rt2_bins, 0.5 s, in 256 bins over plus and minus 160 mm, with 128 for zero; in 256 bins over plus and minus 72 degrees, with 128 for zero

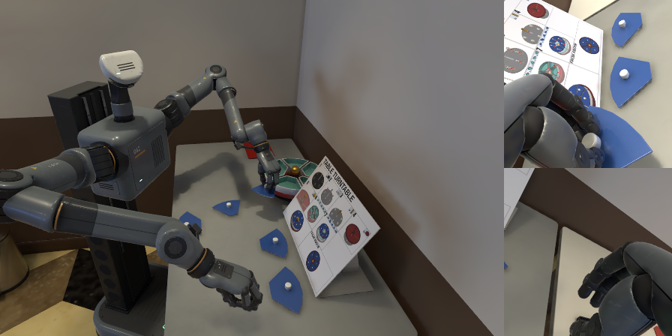R 599 -395 203, 16 2 -99, 98 12 16, 26, tips 16 25 123, 25 68 124, 6 68 124, -13 40 67. L 513 186 140, 0 0 -100, -80 60 0, 12, tips 17 -31 123, 25 -60 125, 6 -58 124, -13 -42 57. Base. Camera 752 -849 841, -24 83 -51, 96 29 2

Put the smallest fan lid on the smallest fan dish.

0 128 128 128 128 128 128 186 128 128 128 128 128 128 128 128 128 128 128 128 171 198 143 128 128 182 255 128 128 128 128 128 128 128 128 128 128 128 128 128 128 128
